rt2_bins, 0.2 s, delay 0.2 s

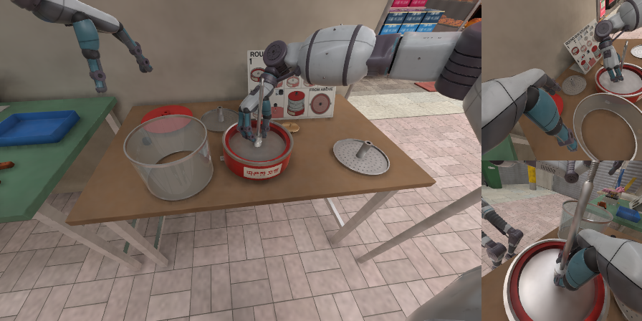R 689 -268 103, -36 -1 -93, -5 100 1, 25, tips 22 35 154, 34 80 155, 9 81 155. L 802 72 315, -13 -12 -98, -71 70 1, 119, tips 21 14 152, 30 -130 154, 6 -130 154. Base. Camera 252 -30 491, 64 -26 -73, -37 -93 0

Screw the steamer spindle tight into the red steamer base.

0 128 128 128 128 128 95 238 129 136 125 128 124 127 128 124 127 128 128 128 128 128 128 0 128 128 128 128 128 128 128 128 128 128 128 128
